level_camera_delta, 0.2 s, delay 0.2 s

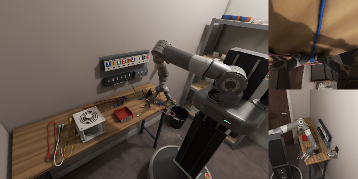R 294 734 904, -1 86 -50, 100 -2 -7, 22, tips 0 -24 158, 30 124 157, 0 21 160, -30 124 157. Base. Camera 1562, 4 55 84, 100 -7 0

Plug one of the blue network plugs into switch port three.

R500505500500500500501t500500500i500499502m500499500r500499501 B500500500
